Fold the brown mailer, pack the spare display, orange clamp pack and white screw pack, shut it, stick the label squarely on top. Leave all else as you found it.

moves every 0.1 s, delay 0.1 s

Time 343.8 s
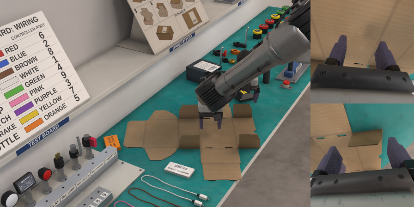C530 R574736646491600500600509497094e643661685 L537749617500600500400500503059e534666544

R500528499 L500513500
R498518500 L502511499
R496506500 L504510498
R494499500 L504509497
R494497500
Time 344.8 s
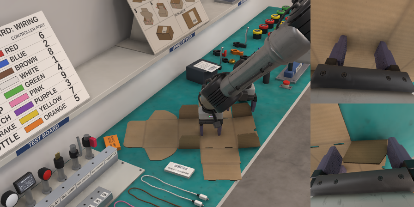C530 R571744646494600500600506497094e639665682 L538755617500600500400500504059e538668546

R482487501
R479486501
R478487500
R476489500
R476492500
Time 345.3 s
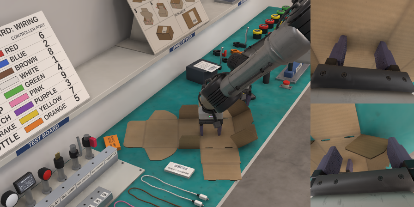C530 R564737646495600500600505497094e634665683 L538755617500600500400500504059e538668546

R475494501
R476497501
R477501500500501502500
R478504500500501500500 L504505497
R480507500500500498500 L504486499
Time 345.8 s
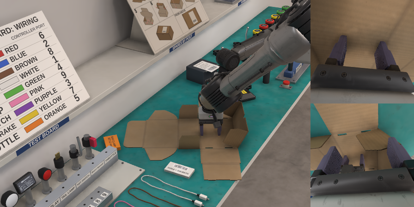C530 R551733647495600500600505497094e624666680 L538755617500600500400500504059e538669545

R484509499501500497500 L505464500e478488489
R488510499501500498500 L507448501e472483487
R490509499500500499500 L515448499e478486489
R496508499 L531459498e490493494
L541474498
